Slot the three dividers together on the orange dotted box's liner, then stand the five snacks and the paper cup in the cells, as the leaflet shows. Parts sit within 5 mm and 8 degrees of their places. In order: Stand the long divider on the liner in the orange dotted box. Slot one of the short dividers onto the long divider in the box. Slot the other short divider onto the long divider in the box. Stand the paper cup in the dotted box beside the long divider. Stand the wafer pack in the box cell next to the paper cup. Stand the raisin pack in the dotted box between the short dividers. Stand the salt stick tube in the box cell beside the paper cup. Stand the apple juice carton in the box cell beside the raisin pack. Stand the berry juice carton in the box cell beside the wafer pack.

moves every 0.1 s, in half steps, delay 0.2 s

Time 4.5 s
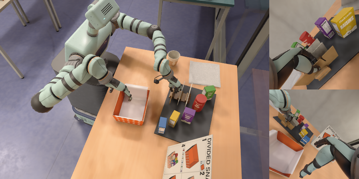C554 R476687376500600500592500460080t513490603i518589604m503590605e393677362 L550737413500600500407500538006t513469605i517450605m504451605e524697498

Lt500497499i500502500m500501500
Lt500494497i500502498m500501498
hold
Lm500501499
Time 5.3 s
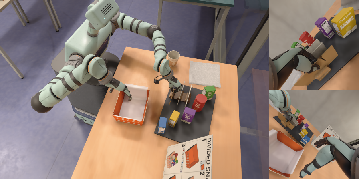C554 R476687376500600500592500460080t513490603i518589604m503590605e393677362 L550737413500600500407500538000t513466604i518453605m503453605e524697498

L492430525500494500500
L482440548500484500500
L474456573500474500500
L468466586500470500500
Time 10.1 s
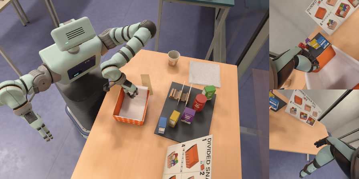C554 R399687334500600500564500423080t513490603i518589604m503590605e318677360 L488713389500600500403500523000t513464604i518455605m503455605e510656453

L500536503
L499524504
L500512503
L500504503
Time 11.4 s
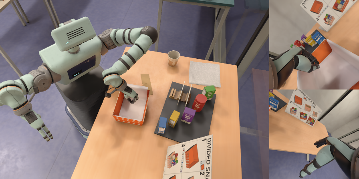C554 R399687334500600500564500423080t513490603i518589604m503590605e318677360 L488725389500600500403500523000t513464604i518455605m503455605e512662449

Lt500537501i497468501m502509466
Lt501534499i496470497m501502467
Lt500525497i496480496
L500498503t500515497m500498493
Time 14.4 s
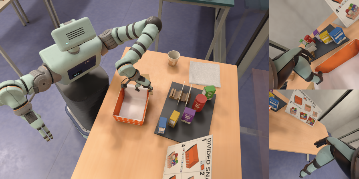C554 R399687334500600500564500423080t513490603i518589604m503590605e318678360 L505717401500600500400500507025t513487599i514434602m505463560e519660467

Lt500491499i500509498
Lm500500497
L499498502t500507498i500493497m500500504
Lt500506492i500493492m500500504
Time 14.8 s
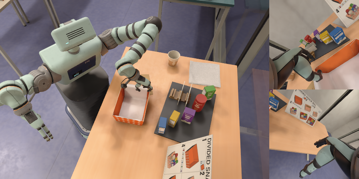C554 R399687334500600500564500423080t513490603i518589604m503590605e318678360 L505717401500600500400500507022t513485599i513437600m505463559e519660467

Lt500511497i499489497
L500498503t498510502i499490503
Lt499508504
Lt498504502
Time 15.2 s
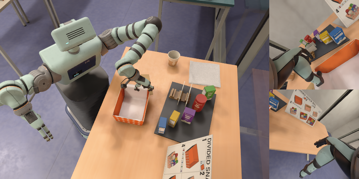C554 R399687334500600500564500423080t513490603i518589604m503590605e318678360 L505717401500600500400500507032t513491595i513429595m505464562e519660466

Lt500501500 B496501500
B484504500
Lt501500500 B469509499
B458513499
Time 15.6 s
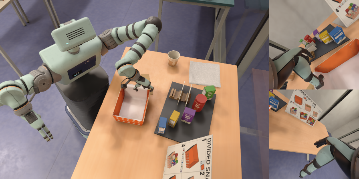C554 R399688334500600501564501423080t513490603i518589604m503590605e318678360 L505718401500600501400500507041t512497598i512423599m505463562e518660467

B453514499
B455512499
B465510499
B480506500
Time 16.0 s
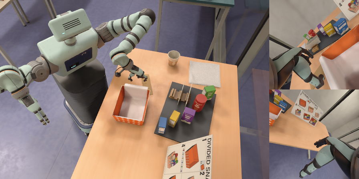C554 R390686354500600500564499423080t513490603i518589604m503590605e311678376 L496717421500600500400500507041t513497598i512423599m505463562e511659483

hold
hold
hold
hold
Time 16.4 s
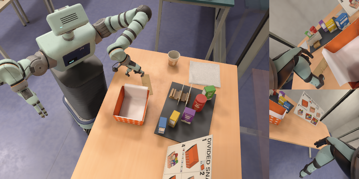C554 R387688360500600500563500423080t513490603i518589604m503590605e306677386 L494718427500600500400500507041t513497598i512423599m505463562e507660491

hold
hold
hold
hold
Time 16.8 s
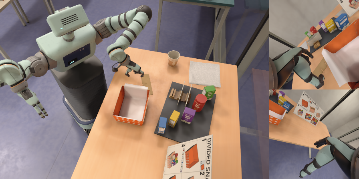C554 R387687360500600500563500423080t513490603i518589604m503590605e306678386 L494717427500600500400500507041t513497598i512423599m505463562e507660492

hold
hold
L511510512500496500500
L523528520500494500500
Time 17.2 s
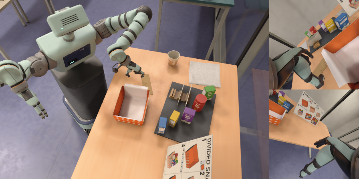C554 R387687360500600500563500423080t513490603i518589604m503590605e306678386 L494718426500600500400500507041t513497598i512423599m505463562e507660492

L539546529500490500500
L551560536500486500500
L554564539500486500500
L551560539498486499500
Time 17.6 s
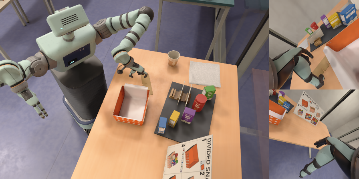C554 R387687360500600500563500423080t513490603i518589604m503590605e306678386 L500726431500600500400500501041t513497598i512423599m505463562e510663494

L539548531498488499500
L527532521500492500500
L512514511500496500500
hold
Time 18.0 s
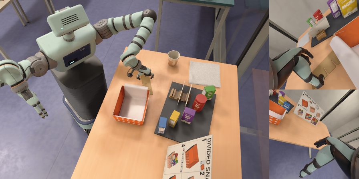C554 R387687360500600500563500423080t513490603i518589604m503590605e306678386 L510738438500600500400500491041t513497598i512423599m505463562e515671501

hold
L500496503
hold
hold
hold
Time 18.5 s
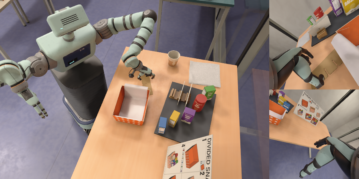C554 R387687360500600500563500423080t513490603i518589604m503590605e306678386 L511739438500600500400500490041t513497598i512423599m505463562e516672502

L500512503
L502526504
L502534504
L502536504500498500500
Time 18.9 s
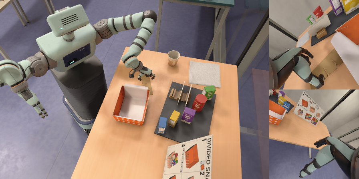C554 R387687360500600500563500423080t513490603i518589604m503590605e306678386 L511742439500600500400500490041t513497598i512423599m505463562e516673501

L502532504
L502526504
L500518503
L500510503
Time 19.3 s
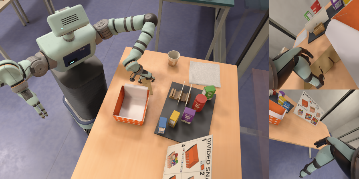C554 R387687360500600500563500423080t513490603i518589604m503590605e306678386 L512749439500600500401500489041t513497598i512423599m505463562e517677500

L500506503
L499506502
L499504502
Lt500498498i500503497
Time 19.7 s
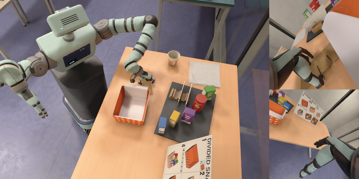C554 R387687360500600500563500423080t513490603i518589604m503590605e306678386 L512752439500600500401500489041t513497598i512423599m505463562e517679499

L500506503t500497500i501504500
L500508503t500493500i501508500m500500497
L500508503t501493500i501506500
hold
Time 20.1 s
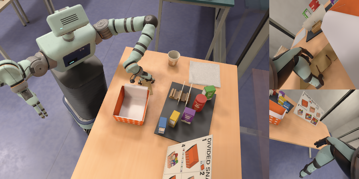C554 R387687360500600500563500423080t513490603i518589604m503590605e306677386 L512753439500600500401500489039t513496597i512426598m505463562e517679499

Lm500500497
Li500504500
L500512503t500496500m500500497
L500514503
L500514503t501496500i501504500m500500497
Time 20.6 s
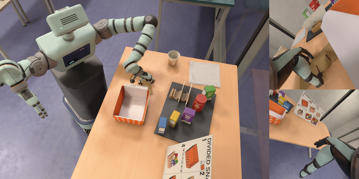C554 R387687360500600500563500423080t513490603i518589604m503590605e306677386 L512753439500600500401500489034t513493596i513428597m505463558e518680499

hold
hold
L500514503t501495500i501505500m500499498
L500518503
L500520503
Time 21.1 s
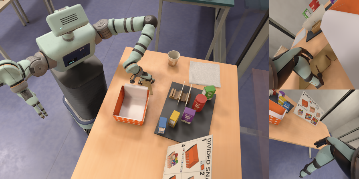C554 R387687360500600500563500423080t513490603i518589604m503590605e306677386 L512753439501600500401501489035t512493595i512428596m505463554e518680498

L500520503
Lt501495500i501505500
L502520504
hold
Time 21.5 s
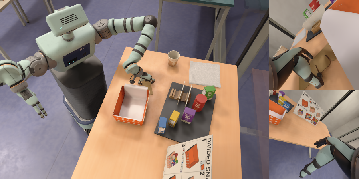C554 R386687360500600500563500423080t513490603i518589604m503590605e306677386 L512753439501600500401501489035t512493594i512428595m505462553e518680498

L499520504t501494499i501506499
L499520504
hold
hold
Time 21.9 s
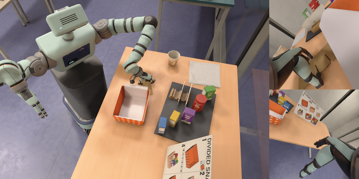C554 R387687360500600500563500423080t513490603i518589604m503590605e306677386 L512754439501600500401501489033t512491592i512429593m505462553e518680498

Lt501497500i501505500m500500501
hold
L500518503
L502520504t501496500i501505500m500500502
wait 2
L502518504500500500500
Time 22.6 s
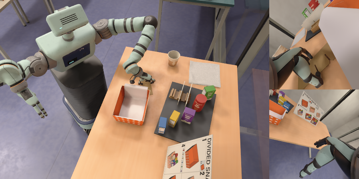C554 R387687360500600500563500423080t513490603i518589604m503590605e306677386 L512754439500600500401500489032t512490591i513429592m505462554e518681498

hold
L502516504
L502512504
L502508504
L502504504
L500498503
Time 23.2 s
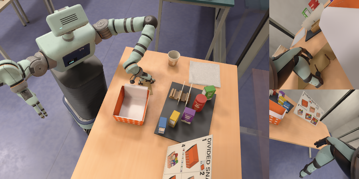C554 R387687360500600500563500423080t513490603i518589604m503590605e306677386 L512754439500600499401500489031t512490591i513429591m505462555e518681498

L500494503
L500488506
L499484507
L501482511t500495499i500505499m500500499
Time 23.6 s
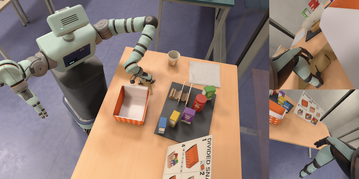C554 R387687360500600500563500423080t513490603i518589604m503590605e306677386 L512754439500600500401500489031t512490591i513431592m505462555e518680498

L502480515
L503480518
L504482520
L506480521m500500499
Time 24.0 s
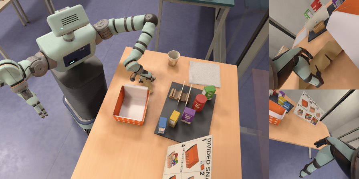C554 R387687360500600500563500423080t513490603i518589604m503590605e306678386 L512750441500600500401500489031t513490591i513430592m505462554e518678502

L504480522
L503482521
L503486518
L502492510
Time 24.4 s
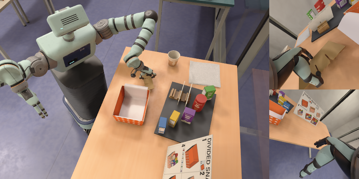C554 R387687360500600500563500423080t513490603i518589604m503590605e306677386 L513746445500600499401500489031t513490591i513430592m505462554e517676507

hold
L499498502
hold
hold
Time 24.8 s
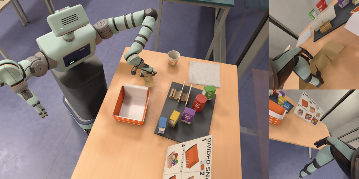C554 R387687360500600500563500423080t513490603i518589604m503590605e306677386 L514745447500600500401500489031t513490591i513430592m505462553e517675510

L500478503
L500456503
R497498503 L499442502
L499434502
L498430499
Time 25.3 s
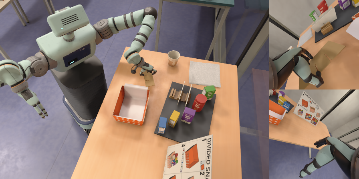C554 R387687360500600500563500423080t513490603i518589604m503590605e306677386 L514740448500600500401500489031t513490591i513430592m505462553e517673512

L497432495500500503500
L490444478500502506500
L483458459501504508500
L478474446499504513500
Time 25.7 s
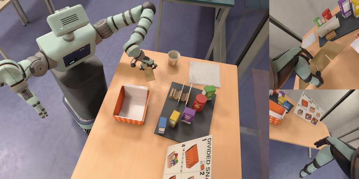C554 R387687360500600500563500423080t513490603i518589604m503590605e306678386 L514726447499600499401499489031t513489591i513430592m505462553e514668514

L476484442498504514500
L473490442498506514500
L471490442498506514500
L468490445498506514500
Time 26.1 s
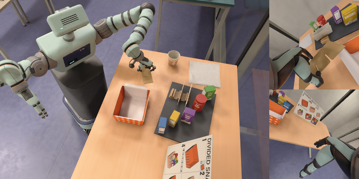C554 R387687360500600500563500423080t513490603i518589604m503590605e306677386 L509720435491600500401491492031t513489591i513430592m505462553e513664505

L467490447498506514500t498496500i501506499m500500499
L463490449498506514500
L461490450498506514500
L457490452500506516500
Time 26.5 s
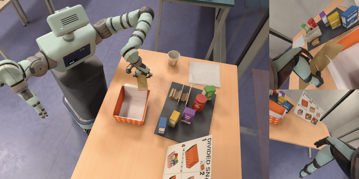C554 R387687360500600500563500423080t513490603i518589604m503590605e306678386 L502718423479598500402479497031t512490591i513430592m505462553e510664494

L453490456500506516500
L450490459498506514500e486512456
L451490462498506514500
L448492465500506516500
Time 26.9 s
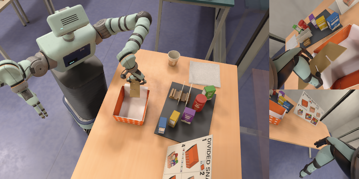C554 R387687360500600500563500423080t513490603i518589604m503590605e306678386 L492716411468595502405468501031t511490592i513431592m505462552e506664483

L445492468500506516500
L443490471500504516500
L440490474500504516500t501495499i501505499
L439490479498506514500
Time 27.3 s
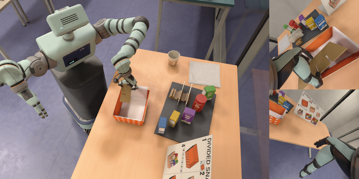C554 R387687360500600500563500423080t513490603i518589604m503590605e306677386 L480715403458591504409458505031t511490592i513431592m505462552e502665474

L441490483498506514500
L448492487499504513500
L458494490499502510500
L478494494
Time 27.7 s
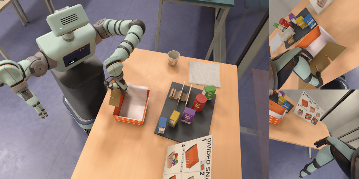C554 R387687360500600500563500423080t513490603i518589604m503590605e306677386 L467713397449586506415448509031t512490592i513431592m505462552e497665467

hold
hold
hold
hold
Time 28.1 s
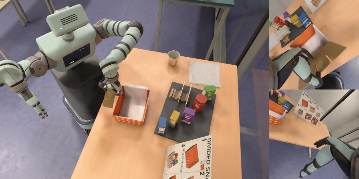C554 R387687360500600500563500423080t513490603i518589604m503590605e306677386 L461712395445583506417445509031t512490592i513431592m505462552e494665465

R509498508497496495500
R519496514494490489500
R533496520489486485500
R543498524486482480500
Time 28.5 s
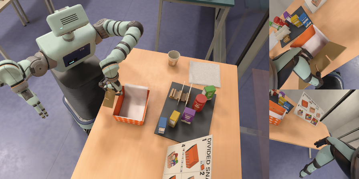C554 R388688360502600499564498423080t513490603i518589604m503590605e306678385 L461712395445583506417445509031t512490592i513431592m505462552e494665465

R549498526486478477500
R553498528485476474500
R553498528484476473500
R553498528483478474500
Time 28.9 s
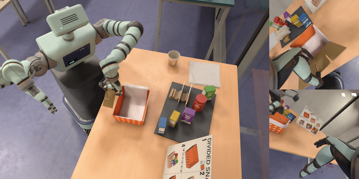C554 R397687364516598491573482433080t513490603i518589604m503590605e306681384 L461712395445583506417445509031t512490592i513431592m505462552e494665465

R553498528483478474500
R553498528485476474500
R551500526485476474500e516530479
R553500525484476473500e523544470
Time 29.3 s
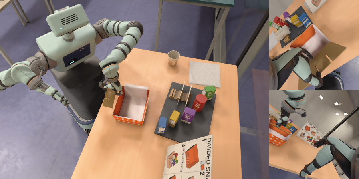C554 R410687369536592483577461450080t513490603i518589604m503590605e307684382 L461712395445583506417445509031t512490592i513431592m505462552e494665465

R554504526484476473500e533558462
R554510526487476473500e544578459
R554518526487476473500
R554526526490476472500 L499498504
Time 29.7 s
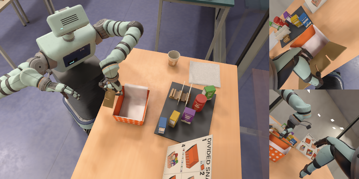C554 R422688374556581482575441469080t513490603i518589604m503590605e312692376 L461713395445583506417445509031t512490592i513431592m505462552e494665465

R553532525491478474500
R547534522493480475500t500502501i500498501m500497500
R535530517494484479500t500508501i500492501m500492500
R524522513496490486500t500511501i500489501m500488500
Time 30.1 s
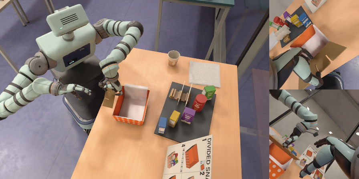C554 R435693379574566487565425487080t513490603i518589604m503590605e323713370 L461713395445583506417445509031t512490592i513431592m505462552e494665465

R512510508498496493500t500512500i500488500m500488500 Lt501495499
Rt500512500i500489500m500488500
Rt500512500i500489500m500488500
Rt500514500i500488500m500488500
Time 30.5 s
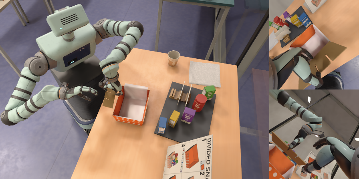C554 R441698382582557492557418495065t513500605i518577605m503578605e329727371 L461713395445583506417445509031t512490592i513431592m505462552e494665465

Rt500513500i500488500m500488500
Rt500502500i500499500m500499500
Rt501511498i500493499m500496499
Rt500502500i500496500m500496500
